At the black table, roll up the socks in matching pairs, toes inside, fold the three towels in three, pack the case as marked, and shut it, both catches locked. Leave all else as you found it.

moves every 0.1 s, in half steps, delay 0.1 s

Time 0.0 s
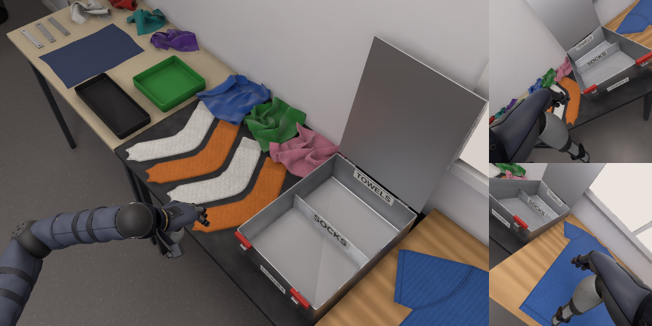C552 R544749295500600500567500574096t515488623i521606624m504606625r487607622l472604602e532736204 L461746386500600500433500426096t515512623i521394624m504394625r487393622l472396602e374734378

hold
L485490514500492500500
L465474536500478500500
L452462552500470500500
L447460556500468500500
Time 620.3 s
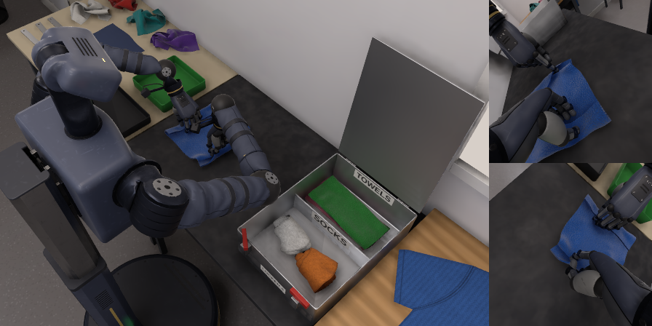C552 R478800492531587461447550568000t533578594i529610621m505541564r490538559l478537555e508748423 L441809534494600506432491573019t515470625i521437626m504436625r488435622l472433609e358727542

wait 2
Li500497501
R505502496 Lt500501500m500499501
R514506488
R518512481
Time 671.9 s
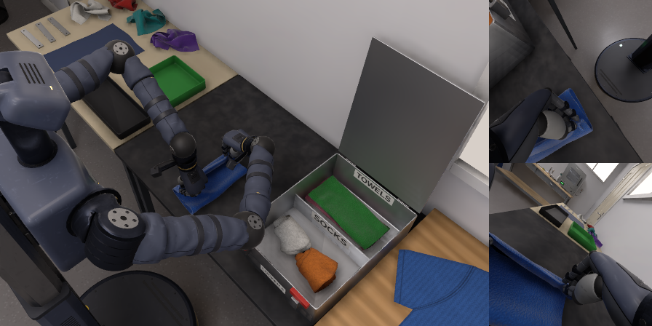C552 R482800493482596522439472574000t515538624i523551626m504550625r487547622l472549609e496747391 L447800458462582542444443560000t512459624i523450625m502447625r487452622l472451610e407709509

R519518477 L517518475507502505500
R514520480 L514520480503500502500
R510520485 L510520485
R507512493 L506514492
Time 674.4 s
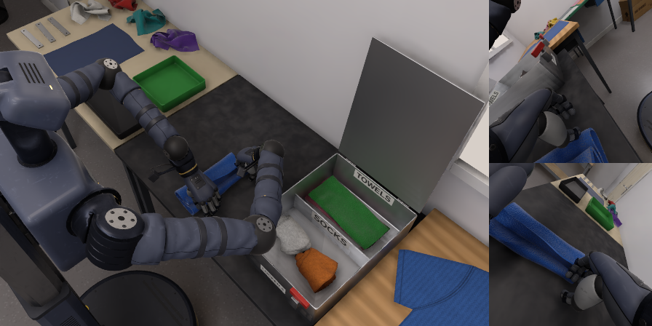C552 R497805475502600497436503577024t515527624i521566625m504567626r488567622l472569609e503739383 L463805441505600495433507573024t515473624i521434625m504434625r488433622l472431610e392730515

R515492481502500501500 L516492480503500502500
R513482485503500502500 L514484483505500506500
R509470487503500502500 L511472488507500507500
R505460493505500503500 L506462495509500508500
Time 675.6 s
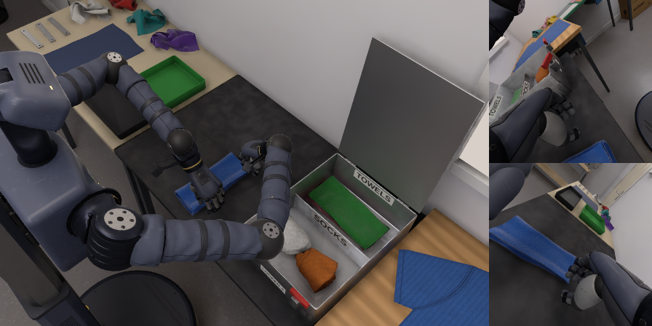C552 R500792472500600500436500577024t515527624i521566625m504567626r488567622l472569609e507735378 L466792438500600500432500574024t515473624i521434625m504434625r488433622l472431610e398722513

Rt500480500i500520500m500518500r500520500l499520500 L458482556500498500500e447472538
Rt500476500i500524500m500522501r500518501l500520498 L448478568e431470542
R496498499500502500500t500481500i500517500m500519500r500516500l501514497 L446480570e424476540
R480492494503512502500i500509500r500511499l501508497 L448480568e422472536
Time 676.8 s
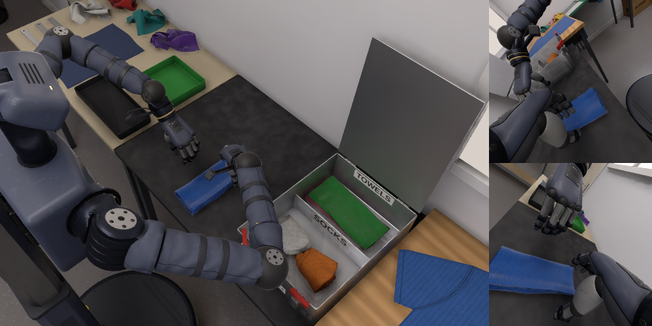C552 R483786466496599514470485594086t515496624i521597626m504597625r488598622l472597606e508734359 L446780479500600500428500570030t515476624i521431625m504431625r488430622l472429610e360710528

R453504480513530502500 L519476584502494501500e492488501
R453506480513532502500 L518478586500492500500
R456508479512532501500 L518478586500492500500
R456508479512530501500 L519478584500492500500
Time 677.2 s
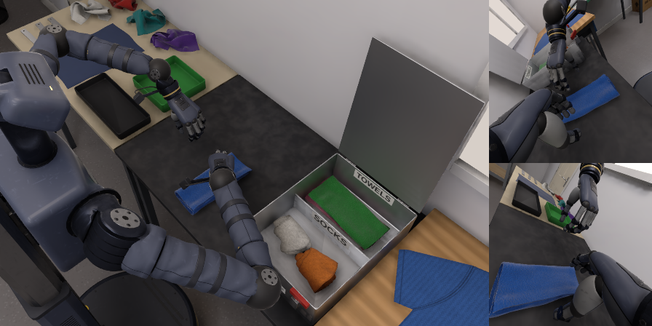C552 R473787461499597524491476597086t515496624i521597626m504597625r488598622l472597606e503743351 L450775497500600500425500566030t515476624i521431625m504431625r488430622l472429610e357709528

R453508480512530501500 L518478579500494500500
R454516478510532500500 L510486548502496501500
R454526475509532497500
R454532475508532496500e427566486
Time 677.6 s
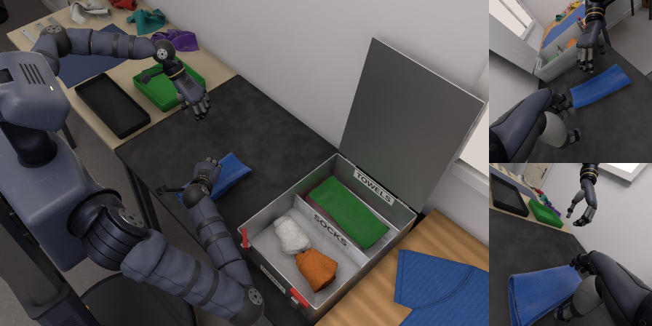C552 R463789457504595531514469594086t515496624i521597626m504597625r488598622l472597606e493757346 L453770512500600500422500562030t515476624i521431625m504431625r488430622l472429610e358709528

R454534475508534496500e422562490 L500500500
R453534477508534496500
R453534477506532495500
R453532477506532495500
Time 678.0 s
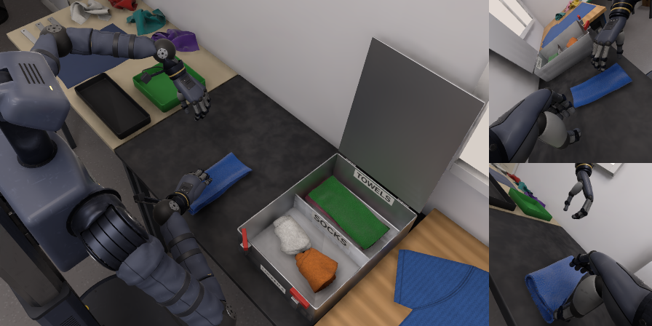C552 R454796451514593535536462586086t515496624i521597626m504597625r488598622l472597606e476770342 L453770513500600500422500562030t515476624i521431625m504431625r488430622l472429610e358709528

R457530478508530496500
R473518486504520498500
hold
R500502500
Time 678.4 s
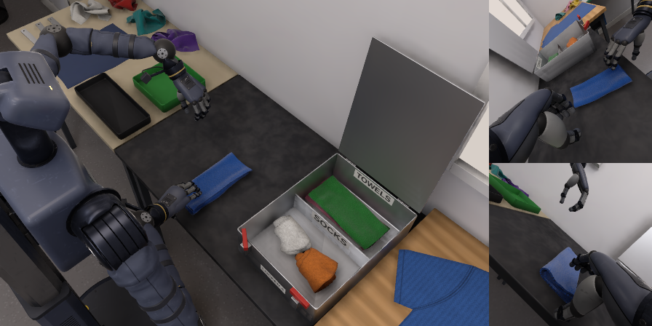C552 R446801447523591535551458575086t515496624i521597626m504597625r488598622l472597606e460778340 L453770512500600500422500562030t515476624i521431625m504431625r488430622l472429610e358709528

hold
R500506500t500499500i500502500m500502500r500502500l500502499
R494530501501504498500e493502503
R491556503501508498500i500501500m500501500
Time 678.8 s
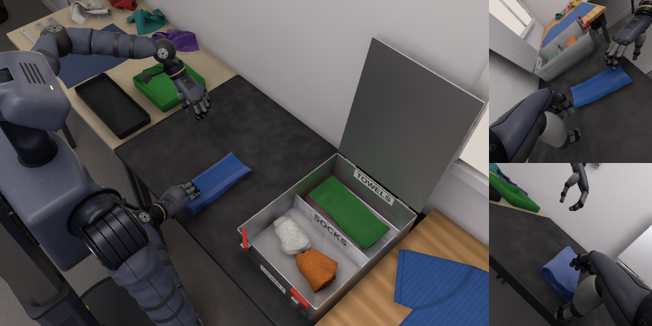C552 R446802447524591535551458575087t515496624i521598626m504598625r488598622l472597606e460779340 L453770513500600500422500562030t515476624i521431625m504431625r488430622l472429610e358709528

R492552504
R496532502
R500522500
R501520498
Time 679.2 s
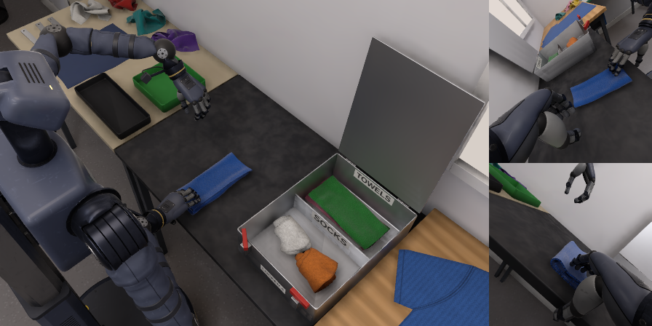C552 R444812448526590534553457573089t515495624i521599626m504599625r488599622l473598606e457780341 L453770513500600500422500562030t515476624i521431625m504431625r488430622l472429610e358709528

R500512500
hold
R500504500499500502500i500499500
hold
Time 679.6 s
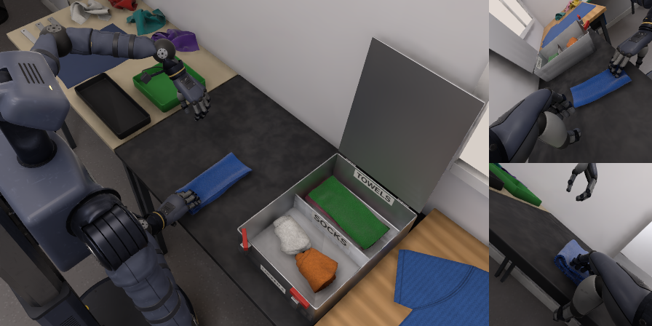C552 R444814448526590535553457573090t515495624i521600625m504599625r488600622l473598606e456780340 L453770513500600500422500562030t515476624i521431625m504431625r488430622l472429610e358709528

R501502496t500505500i500495500m500495500r500496500l500496502
R503504485504496498500t500513500i500487500m500488500r500488500l500489503
R508508471509492494500t500512500i500487500m500487500r500488500l500489503
R507508461511490491500i500487500m500488500r500488500l500492501
R509510460511490491500i500497500m500499500r500495500l499500500
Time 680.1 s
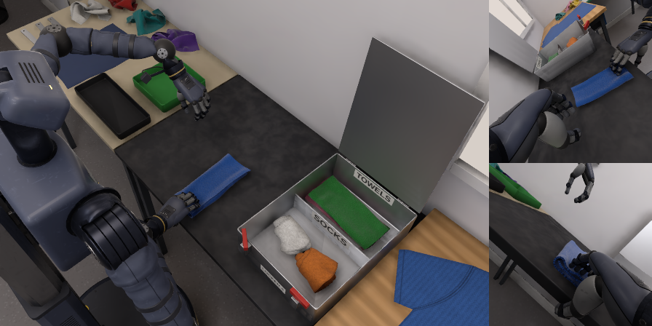C552 R445814445527588539550453572073t516504624i521592625m504592625r488590622l473587609e458778336 L453770513500600500422500562030t515476624i521431625m504431625r488430622l472429610e358709528

R509510462512488494500t500514500i500492501m500496500r500495500l500499500
R509510462512488494500t501525497i499486500m500493500e528470463
R506508463512490494500t500501500i500495500m500497500l500498500e526472467
R509508462512490494500i500501500m500495500r500497500
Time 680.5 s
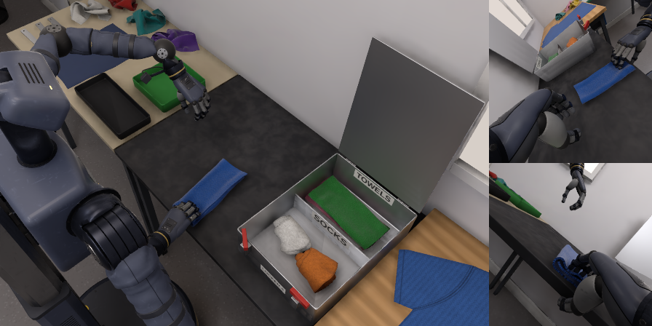C552 R447814438528582550541443571054t516518624i521586625m504587625r488585622l473585609e463772328 L453770513500600500422500562030t515476624i521431625m504431625r488430622l472429610e358709528

R509510462512490494500i500496500m500495500r500497500
R508508464513490492500i500493500m500494500
R505506465513490495500t500499500i500492500m500494500r499497500
R506506463513488495500i500493500m500495500
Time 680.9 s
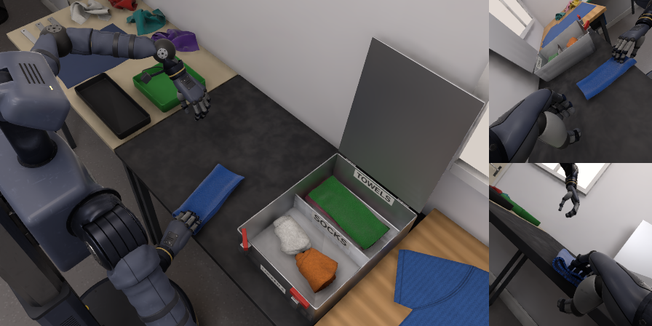C552 R448815431529575560532434567057t515512624i521585625m504584625r488583622l472584609e467766322 L453770513500600500422500562030t515476624i521431625m504431625r488430622l472429610e358709528

R505508462513488495500i499494500m500495500
R505508465513490495500r500498500
R503508478513490495500
R504510491513490495500r500499500
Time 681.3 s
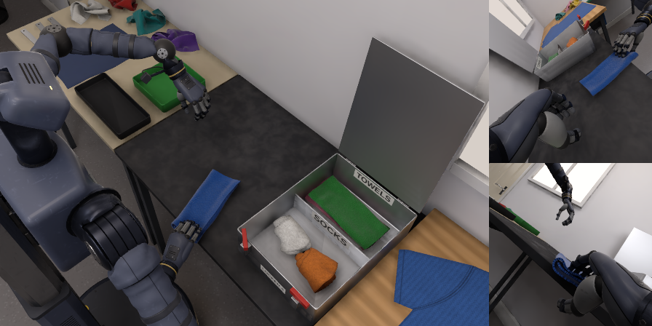C552 R449815424527567570524425562054t515512624i521581625m504581625r487581622l472584609e470761318 L453770513500600500422500562030t515476624i521431625m504431625r488430622l472429610e358709528

Ri500496500
hold
hold
R501502498500502500500t500504500i500494500m500494500r500495500l500495500
R500500500t500512500i500487500m500487500r500488500l500488500
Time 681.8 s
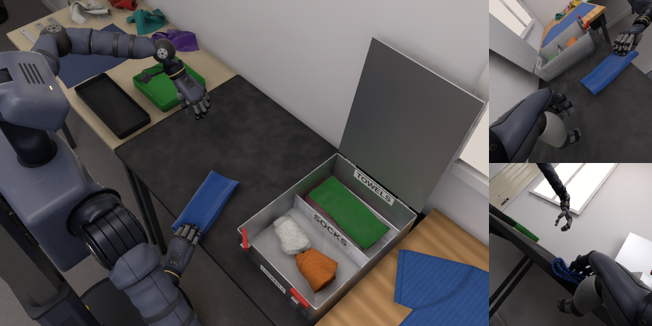C552 R450816424525561575519421558054t515512625i521581626m504581625r487581622l472584609e471761318 L453770513500600500422500562030t515476624i521431625m504431625r488430622l472429610e358709528

R500500500503502500500r500488500l500488500
R502502501t500511499i500500499m500500499r500489500l500493500
R502504501500500500500t500503499i500495499m500496499r500493499l500495500
R502502501500500500500t501511497i500489498m500493498r501496499
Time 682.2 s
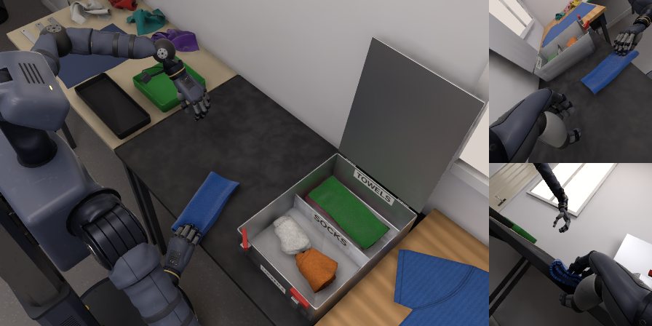C552 R450814424527559576519419556036t515524624i521575626m504575626r487572623l472572609e471762319 L453770513500600500422500562030t515476624i521431625m504431625r488430622l472429610e358709528

R500500503502500501500t500502501i500491500m500495500r501498499
R500500503502500501500i500495500m500495500
R502502501503500500500i500501500m500495500
R502500504i500502500m500495500
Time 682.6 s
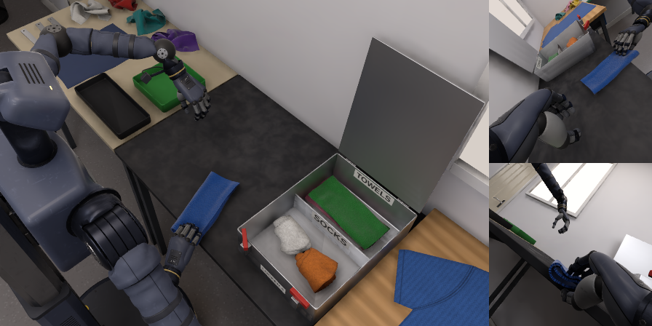C552 R450814425527558577519418555027t515529624i521570626m504571625r488570622l472569609e471762319 L453770513500600500422500562030t515476624i521431625m504431625r488430622l472429610e358709528

R502500504501502498500t500509498i500494499m500497499r500499500l500497500 L500500500
R502498504503502500500t501518494i499488497m500496498r500498499
Rt500498500i500495500m500497500r500497500l501500500
Rt500499500i500499500m500498500r500494500l500499500
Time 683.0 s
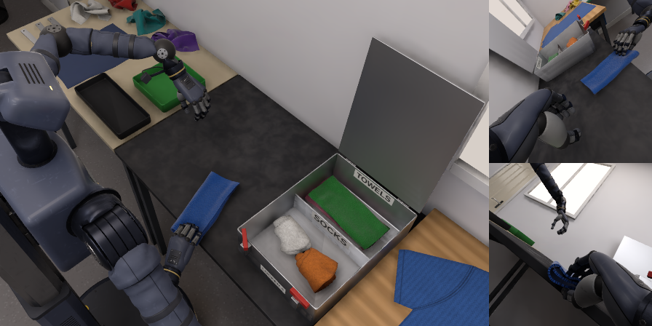C552 R450813425528556578518417552016t515537623i521567625m504568625r488569621l472566609e471763320 L453770512500600500422500562030t515476624i521431625m504431625r488430622l472429610e358709528

Rt500499501l500499500
Rl500498500
Rt500502500
Rt500499500m500498500r500497500l500499500
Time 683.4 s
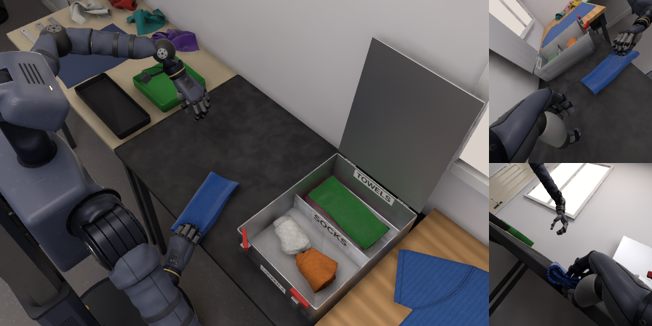C552 R450813425528555579518417552015t516537623i521567625m504567625r488565622l472565609e471763320 L453770512500600500422500562030t515476624i521431625m504431625r488430622l472429610e358709528

R502502501496500502500t500497501l500499500
R502498501485500504500i500501500m500499500
R502496501474500509500t500497501
R502494501468500512500
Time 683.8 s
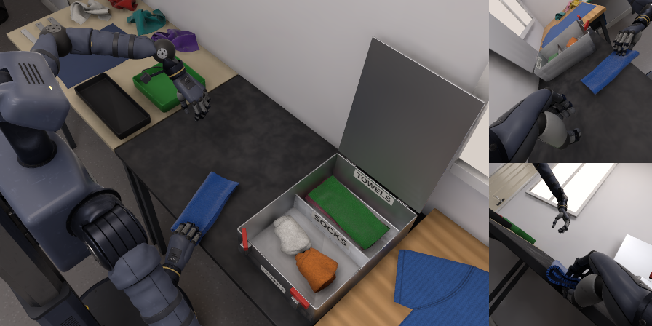C552 R450813425527561575520421558017t516534624i521567625m504566625r488564622l472564609e471762319 L453770512500600500422500562030t515476624i521431625m504431625r488430622l472429610e358709528

R502494501466500513500
R502494501466500513500
R502494501468500512500t500499500
R500496500480500508500
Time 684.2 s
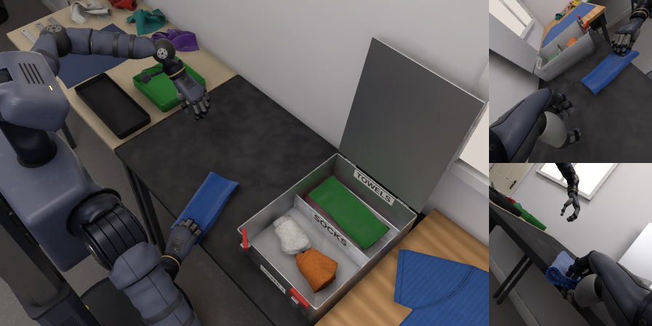C552 R450812425521579558526438574019t515533624i521568625m504567625r488564622l472564609e473757316 L453770512500600500422500562030t515476624i521431625m504431625r488430622l472429610e358709528

R498500499492500504500
hold
hold
R503500502491500503500t500503499i500498500m500498500
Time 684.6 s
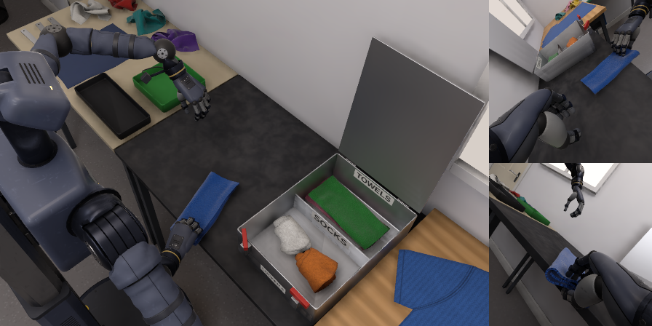C552 R450811425519583553527444578020t515532624i521568625m504567625r487564622l472564609e474757316 L453770512500600500422500562030t515476624i521431625m504431625r488430622l472429610e358709528

R504496505481500506500t501512497i500493499m500496499
R504494508477500508500t502522492i500488497m500493498
R504494508476500510500t503525489i499486496m500492497
R503496507476500510500t502520491i499487496m500492498r500498500l500499500e526498525
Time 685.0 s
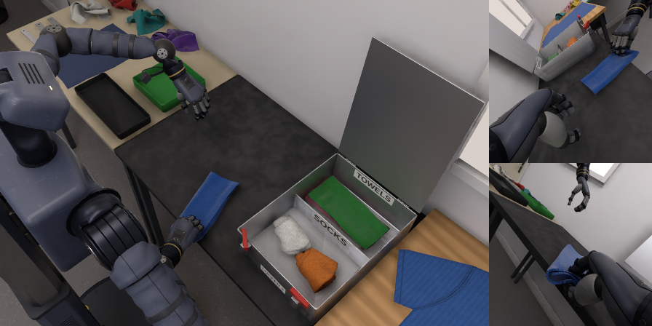C552 R451810426515589543530455584006t516543621i521564624m504564624r488562622l472564609e476756317 L453770512500600500422500562030t515476624i521431625m504431625r488430622l472429610e358709528

R502496504477500508500t502519491l500498500
R502496504477500508500i500487496m501493498r500498500
R502498504478500507500t503520490i500486495m501492497l500498500
R500500503485500504500r500498500
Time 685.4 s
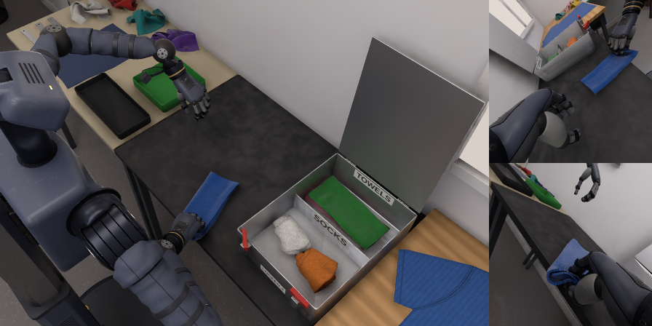C552 R451809426510596527532471590004t516543621i521563624m504562624r488561622l472562609e481756322 L453770513500600500422500562030t515476624i521431625m504431625r488430622l472429610e358709528

hold
hold
hold
Ri499486496
R501496506499500502500
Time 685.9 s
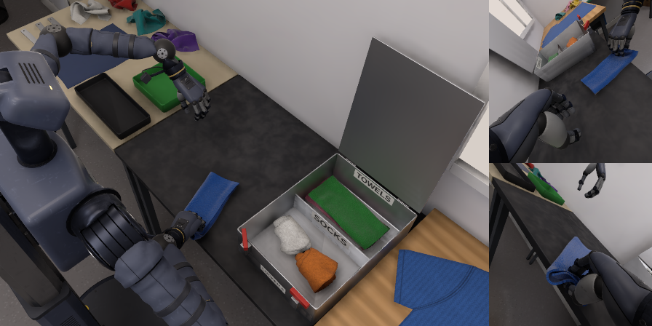C552 R451809426509597523532476592004t516543621i521563624m504562624r488560622l472561609e482757325 L453770512500600500422500562030t515476624i521431625m504431625r488430622l472429610e358709528

R507482517498502503500l500499500
R512470528496502502500t502521490i499486495m500492498r500499499
R514464532496502502500
R513462534496502502500r500499500
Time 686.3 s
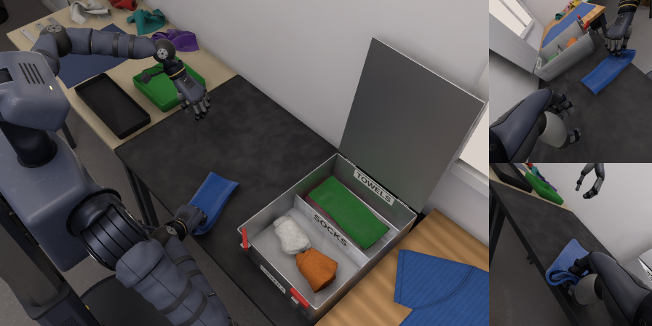C552 R453805430508598521533478592004t516544622i521562625m504562625r488559622l472560609e484758328 L453770512500600500422500562030t515476624i521431625m504431625r488430622l472429610e358709528

R512460535494502501500t502522489i499485495m501492497l500499500
R512460535493500503500
R511460537493500503500r500499500
R511458537492500501500m500491497
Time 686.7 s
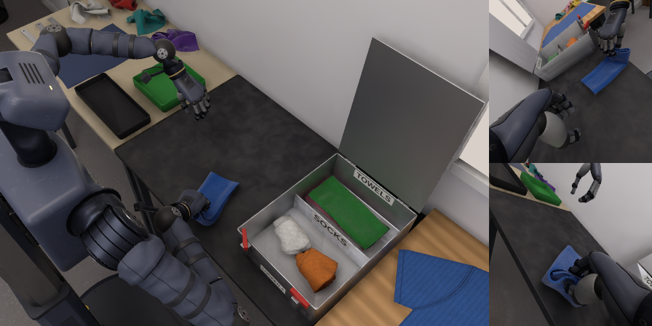C552 R455797437506598516534483592004t516544622i520562625m505562625r488558622l472559609e487759337 L453770512500600500422500562030t515476624i521431625m504431625r488430622l472429610e358709528

R511458537492500501500e523498562
R514450536493498503500e528488561
R520438538495494504500r500499500
R526430540496492502500t503523489l500499500
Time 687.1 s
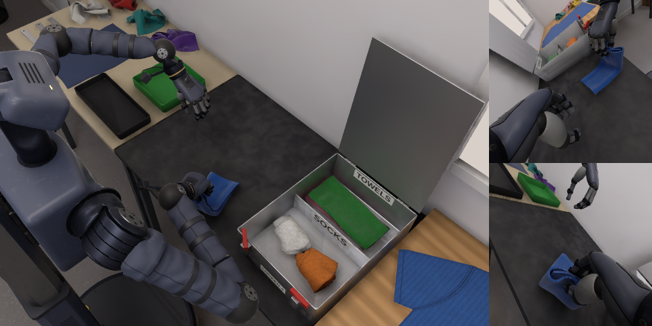C552 R458787445504599511533488594003t516543622i520562625m504561625r488558622l473559609e492759350 L453770513500600500422500562030t515476624i521431625m504431625r488430622l472429610e358709528

R530426541494492501500
R529426539494492501500
R527426541496492502500i500484494r500499499
R527426541496492502500m500491496
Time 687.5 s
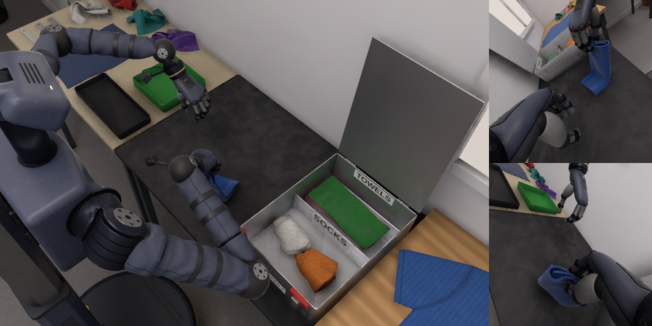C552 R464771454503600508528492596003t516544622i520562625m504561625r487557622l473558609e498752362 L453770513500600500422500562030t515476624i521431625m504431625r488430622l472429610e358709528

R529426539496492502500r500499500
R530430531497490500500
R537436516498486499500
R543440505498482499500
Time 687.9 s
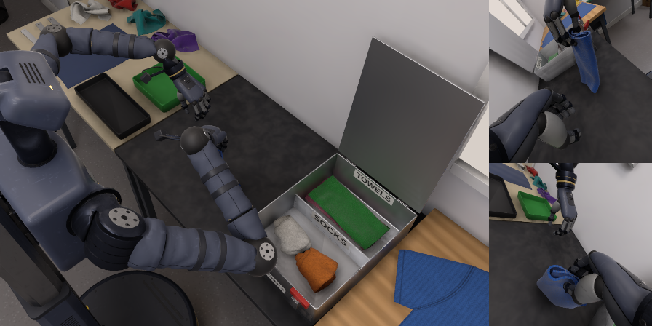C552 R470756461501600505521495598003t517544622i521562625m503561625r487557622l473558609e503744372 L453770513500600500422500562030t515476624i521431625m504431625r488430622l472429610e358709528

R545440502500480500500
R545440502499480502500
R544442504499480502500
R543442505500480500500
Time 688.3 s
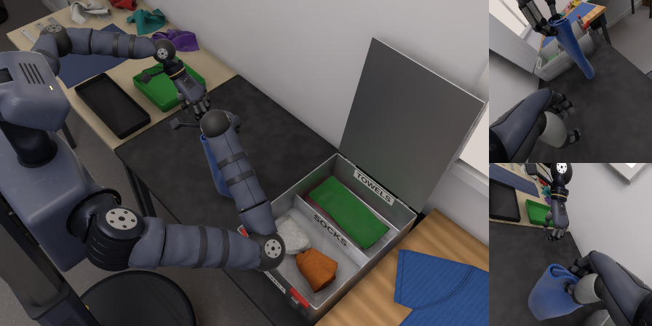C552 R479743462500600504506496600003t517544622i521562625m503561625r487556622l473558609e507736372 L453770512500600500422500562030t515476624i521431625m504431625r488430622l472429610e358709528

R544442504500480500500
R547446499498480499500
R553454493498478499500
R557460488500476500500
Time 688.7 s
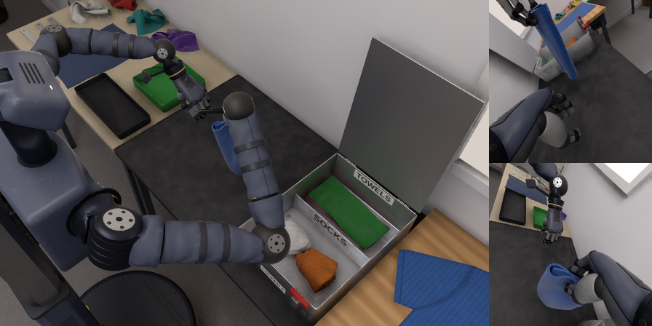C552 R489732462500600503491497600003t518544622i521562625m503560625r487556622l473558609e510728372 L453770513500600500422500562030t515476624i521431625m504431625r488430622l472429610e358709528

R558460487502474501500
R558460487500474500500
R557460488500476500500
R543470491500482500500
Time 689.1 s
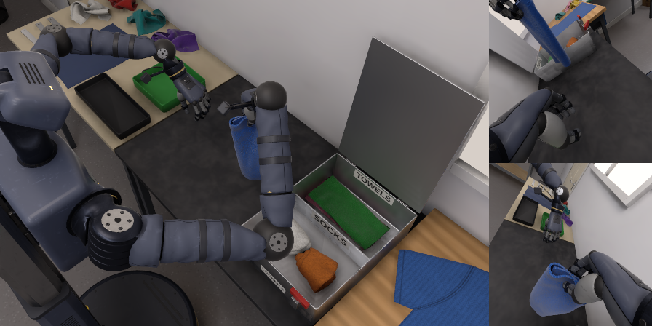C552 R501723460499600504472496596003t518544622i521563625m503560625r487556622l473558609e511723372 L453770512500600500422500562030t515476624i521431625m504431625r488430622l472429610e358709528

R519486497500490500500
hold
hold
hold
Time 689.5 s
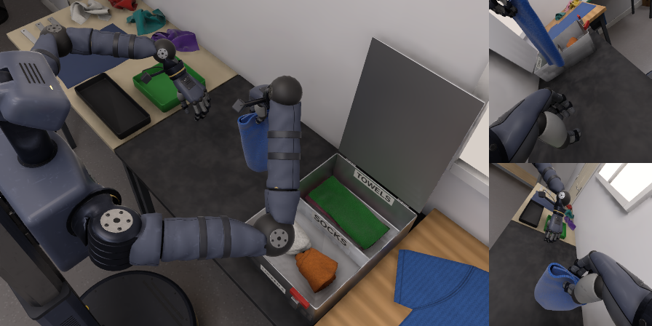C552 R505721459498600504466496594003t519544622i521563625m503560625r487556622l473558609e511721373 L453770513500600500422500562030t515476624i521431625m504431625r488430622l472429610e358709528

hold
R501498498
hold
B503500500
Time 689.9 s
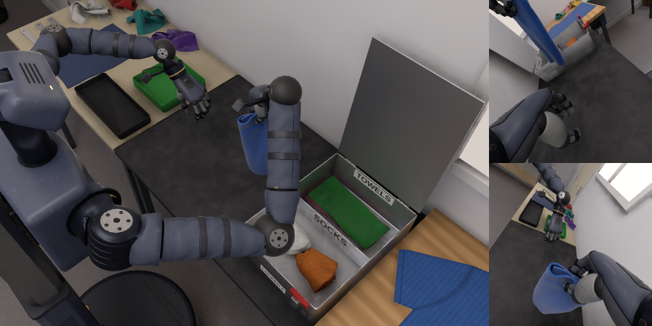C552 R506720459499600504466496594003t519544622i521563625m503560625r487556622l473558609e511721373 L453770513500600500422500562030t515476624i521431625m504431625r488430622l472429610e358709528

B514500500
B530500500
R507506507 B543500500
B549500500
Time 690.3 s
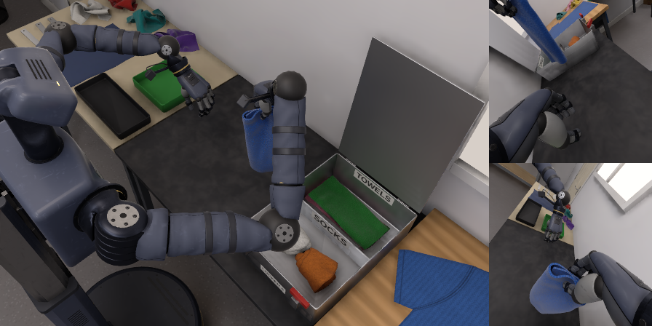C552 R510719463499600504466496594003t519544622i521563625m503560625r487556622l473558609e516721377 L458770517500600501422500562030t515476624i521431625m504431625r488430622l472429610e363709532

B547500500
B538500500
B523500500
hold
